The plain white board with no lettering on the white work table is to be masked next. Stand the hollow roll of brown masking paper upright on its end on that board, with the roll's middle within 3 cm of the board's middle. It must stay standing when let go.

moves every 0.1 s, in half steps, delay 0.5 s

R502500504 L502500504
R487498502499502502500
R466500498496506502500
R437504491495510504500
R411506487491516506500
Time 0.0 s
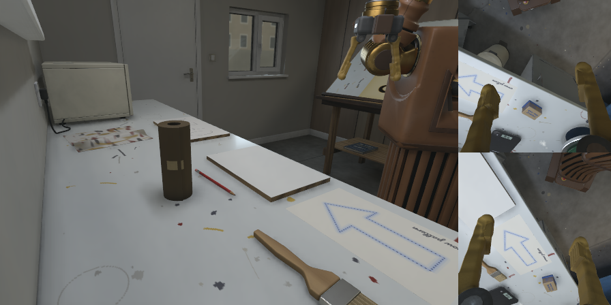C520 R579512409501600502598499479100e637424449 L641511368500600500598500479100e705435410

R391508482489520510500
R380508482485524512500e404522438
R373510480484526514500e404528438
R371510481483530513500e405532441
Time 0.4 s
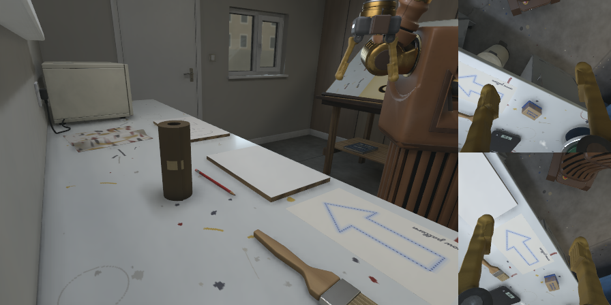C520 R576513408500600501597500477100e636423449 L641511368500600500598500479100e705435410

R370510478482532514500e407536445
R369508480481534516500e411540447
R369508480481534516500e414544449
R372508479481534516500
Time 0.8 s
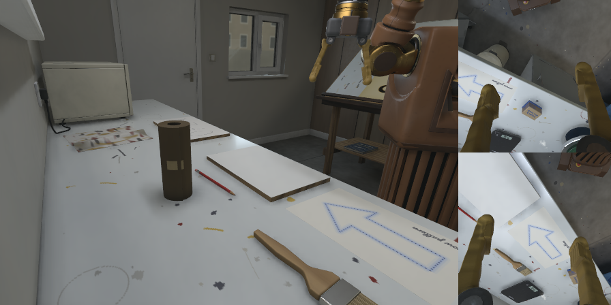C520 R555514404495600494593503464100e619424443 L641511368500600500598500479100e705435410

R372508479481534516500
R372508479481534516500
R371508481481534516500
R371508481481532516500
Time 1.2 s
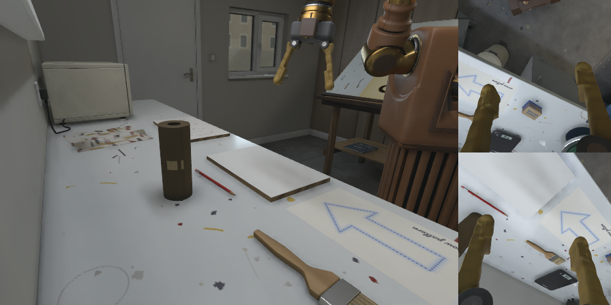C520 R536516400487598486586505449100e608427439 L641511368500600500598500479100e705435410

R372512479481530516500
R372514479482530514500e419592452
R382520478483526513500e422600451
R394524481486522510500
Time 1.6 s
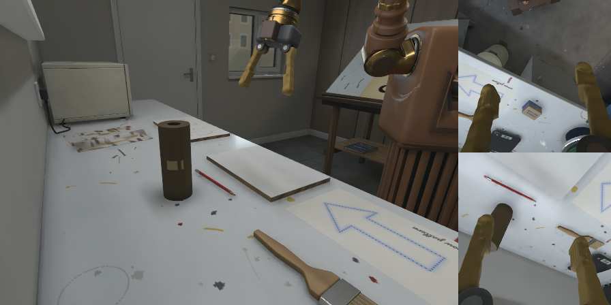C520 R511518396474594479572505430100e591434434 L641511368500600500598500479100e705435410

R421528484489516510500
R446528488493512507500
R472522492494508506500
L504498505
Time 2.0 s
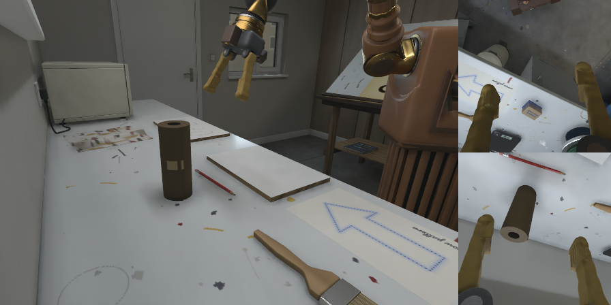C520 R489521392463590476558502419100e578444431 L641511368500600500598500479100e705435410

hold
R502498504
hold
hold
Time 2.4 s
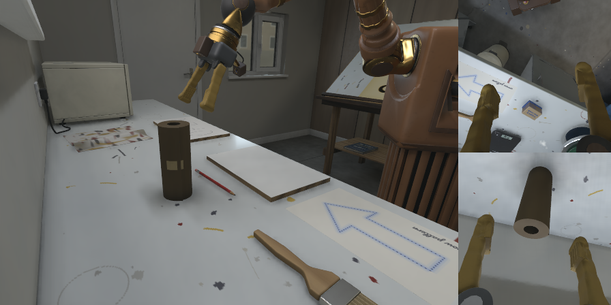C520 R478526389458587475552501414100e571452429 L641511368500600500598500479100e705435410

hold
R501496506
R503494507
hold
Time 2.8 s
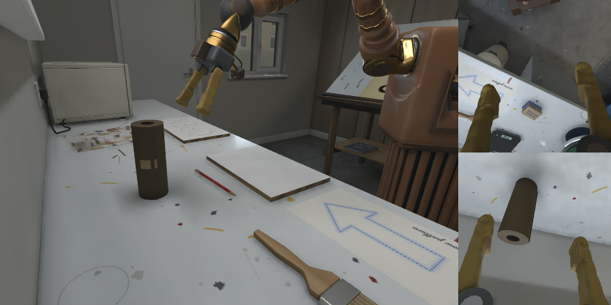C520 R477527388457587475551500414100e570454428 L641511368500600500598500479100e705435410

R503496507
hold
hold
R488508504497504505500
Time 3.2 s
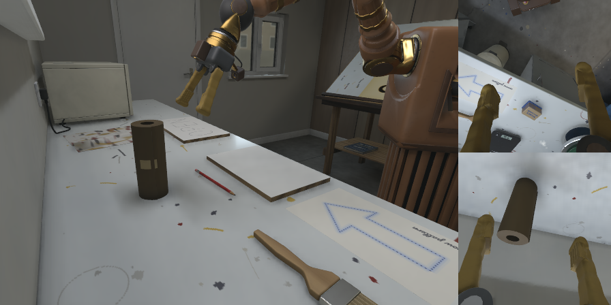C520 R477527388457587475551500414100e570454428 L641511368500600500598500479100e705435410

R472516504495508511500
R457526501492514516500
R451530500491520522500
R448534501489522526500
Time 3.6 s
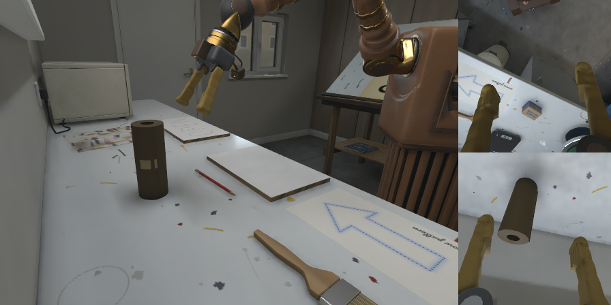C520 R477527388457587475551500414100e570454428 L641511368500600500598500479100e705435410

R449536499489524526500
R443544497488520523500
R440550494490516520500
R443552493494510513500
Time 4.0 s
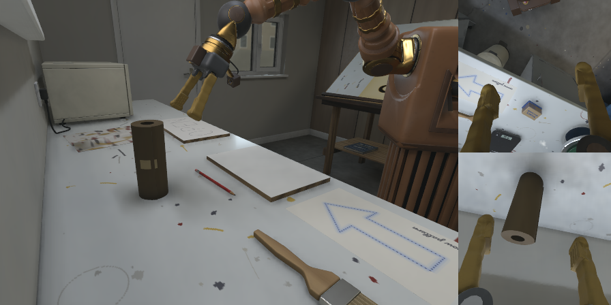C520 R471530388449582475545501411100e568458427 L641511368500600500598500479100e705435410

R452548494
R466536498
R479526499
hold
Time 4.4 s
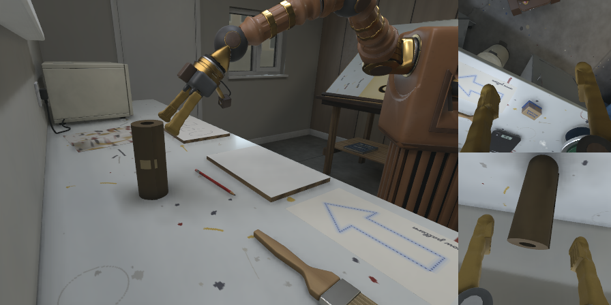C520 R463537386437574477534501406100e566465424 L641511368500600500598500479100e705435410

hold
R505496510
hold
hold
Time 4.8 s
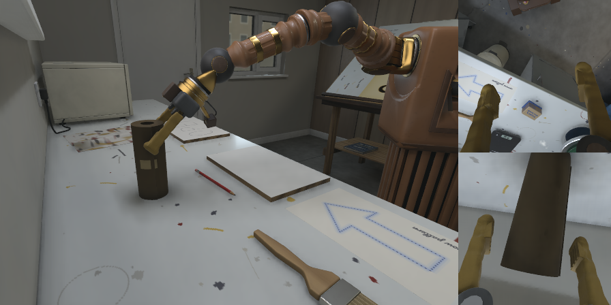C520 R454545384433571479531501405100e560480423 L641511368500600500598500479100e705435410

R505496510497500501460
R506494509497500501460
R508494510499500502460
R508494510500500500469
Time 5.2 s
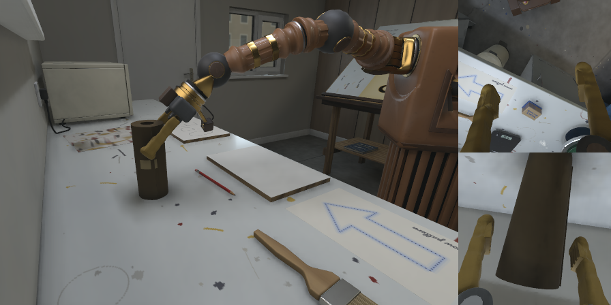C520 R453547383433571478531501405100e559485424 L641511368500600500598500479100e705435410

hold
hold
hold
hold
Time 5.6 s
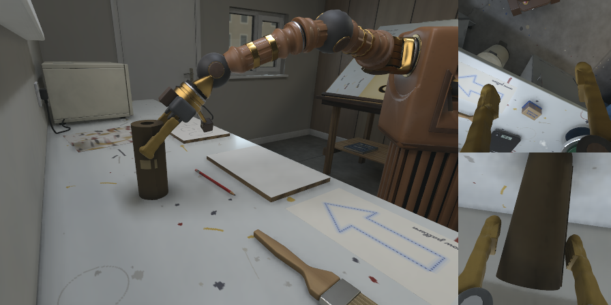C520 R453547383433571478531500405075e558485424 L641511368500600500598500479100e705435410

R507494511
R507488511
R507478511
R510458514
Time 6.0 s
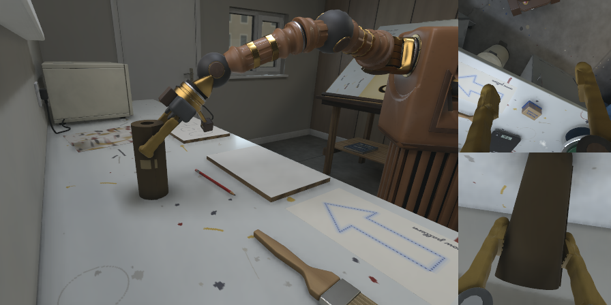C520 R453547383433571478531501405065e558485424 L641511368500600500598500479100e705435410

R517442515499502502500
R538432526499504502500
R560436540499506502500
R585450553499508502500
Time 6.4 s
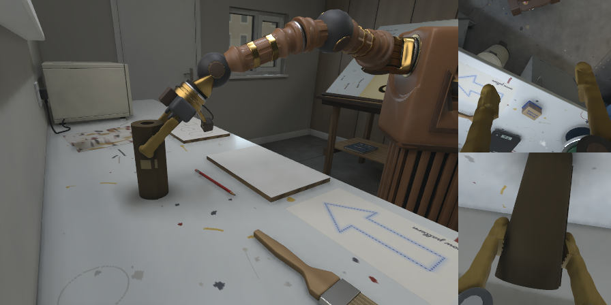C520 R453547383433571478531500405065e558484424 L641511368500600500598500479100e705435410

R600468562500508500500
R609484568500508500500
R610494569501510498500
R611496571500510500500
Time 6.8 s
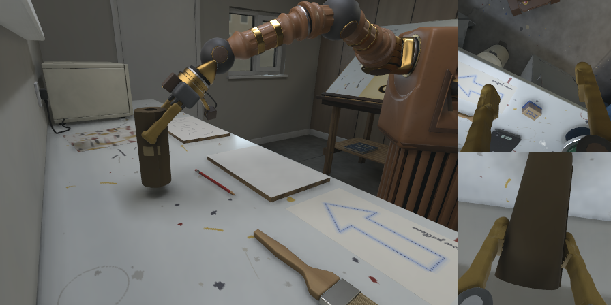C520 R457537385433571479530500405065e563472423 L641511368501600500598499479100e705435410

R611498571500510500500
R611498571500510500500
R609498570501510498500e551460506
R610500569501510498500e549464505
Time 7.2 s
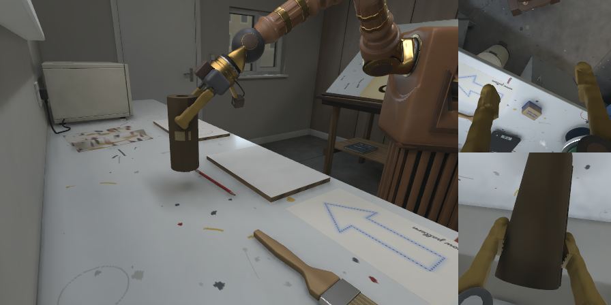C520 R475534395431570482526500403065e573451428 L641511368501600500598499479100e705435410

R609502568501510498500
R603508566500510500500
R592516560
R575524549500506500500
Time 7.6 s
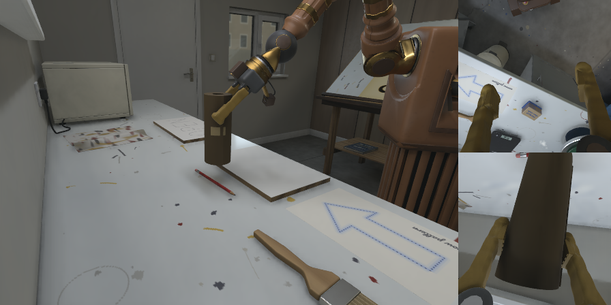C520 R491533404430570484522500402065e578441435 L641511368501600500598499479100e705435410

R557530538501504498500
R535530527
R521526520
R510516514
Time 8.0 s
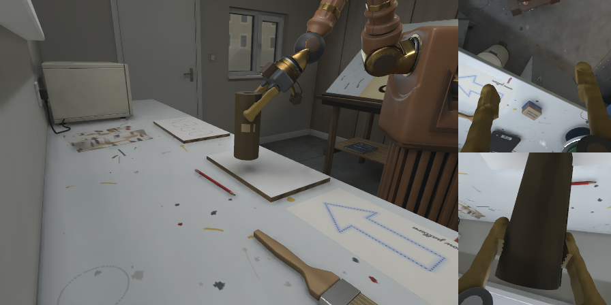C520 R509534414430570488517500401065e584432444 L641511368501600500598499479100e705435410

R504506509
hold
hold
hold
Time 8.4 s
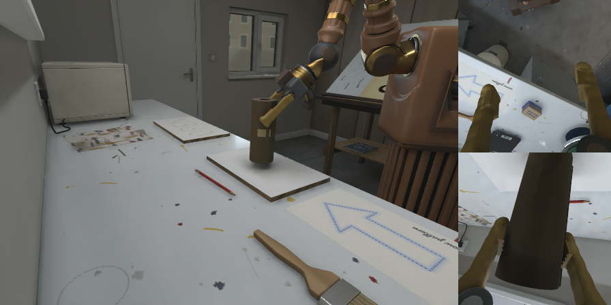C520 R518539419430571489515500401065e583430448 L641511368500600500598500479100e705435410

hold
hold
R498498511
hold
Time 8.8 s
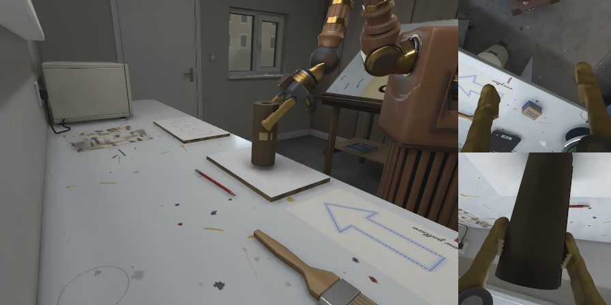C520 R519541419430571489515500401065e581431448 L641511368500600500598500479100e705435410

hold
hold
hold
hold
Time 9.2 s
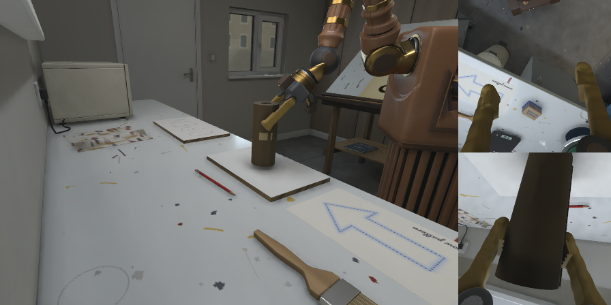C520 R519541419430571489515500401065e581432448 L641511368500600500598500479100e705435410

R499500506
R499506506
R499508506
R500510507
R500508507
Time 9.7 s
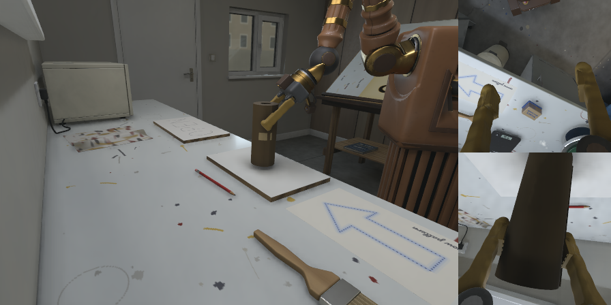C520 R519541420430571489515500401065e581432448 L641511368500600500598500479100e705435410

R500508507
R500508507
R501498506 L502500504
hold
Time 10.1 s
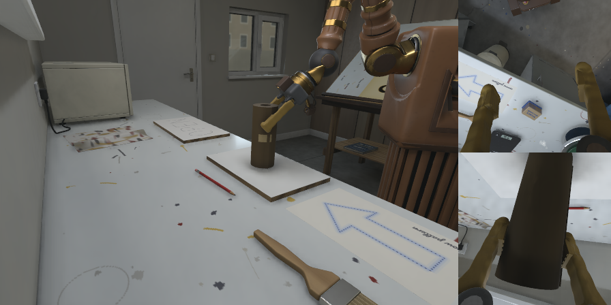C520 R519543420430571490515500401065e580432448 L641511368500600500598500479100e705435410

hold
hold
hold
hold
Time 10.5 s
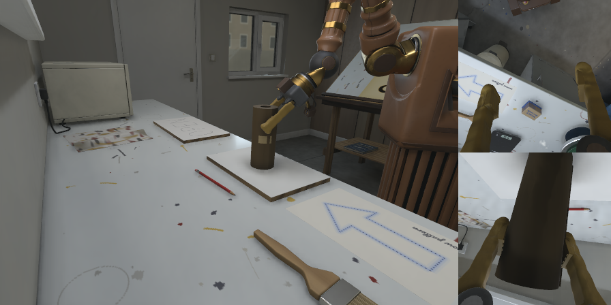C520 R519543420430571490515500401065e579433447 L641511368500600500598500479100e705435410

R497500508500500500535
hold
hold
hold
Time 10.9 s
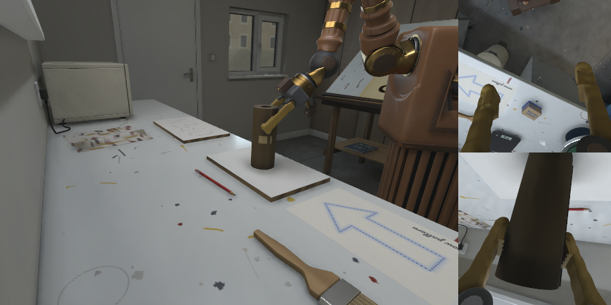C520 R519543420430571490515500401065e579433447 L641511368500600500598500479100e705435410

hold
hold
R499494506
R499490506
R499472506
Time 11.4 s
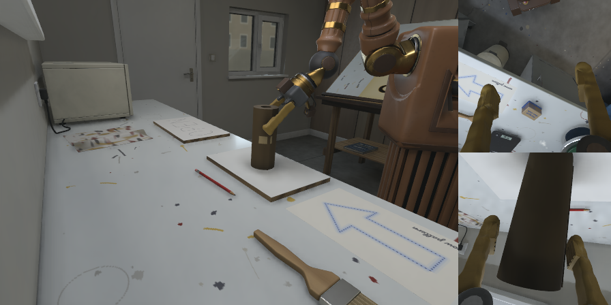C520 R519544420430571490515500401098e579433447 L641511368500600500598500479100e705435410

R500452507
R500426507
R500406507
R499392506
R499386506
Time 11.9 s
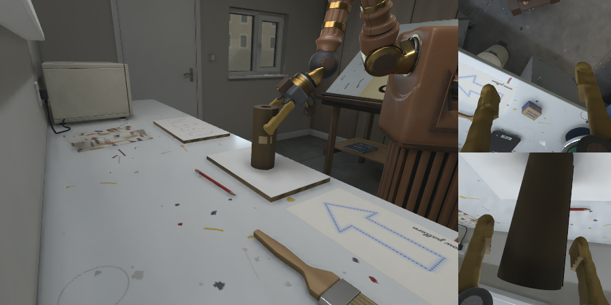C520 R519543420430571489515500401100e579433448 L641511368500600500598500479100e705435410

R499394506
R499410506
R500438507
R499466506
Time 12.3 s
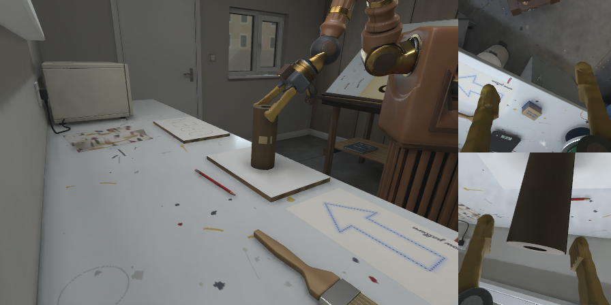C520 R519533420430571489515500401100e589427449 L641511368501600500598499479100e705435410

hold
hold
hold
hold
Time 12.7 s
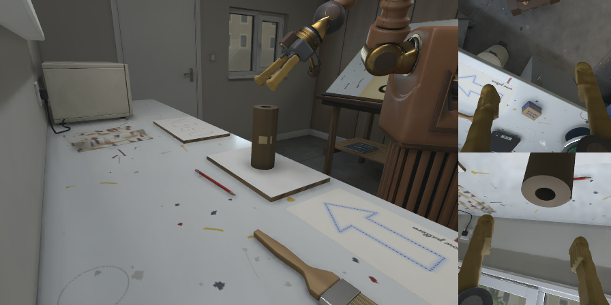C520 R519514420430571489515500401100e613423446 L641511368500600500598500479100e705435410

hold
hold
hold
hold
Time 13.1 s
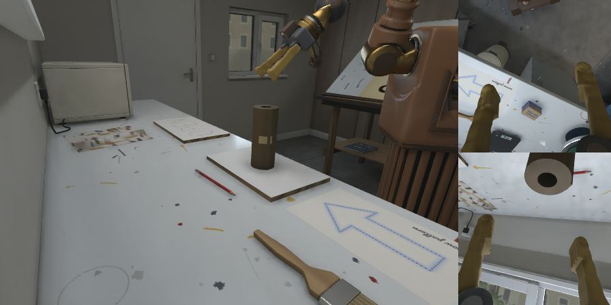C520 R519511420430571489515500401100e615423444 L641511368500600500598500479100e705435410

hold
hold
hold
hold
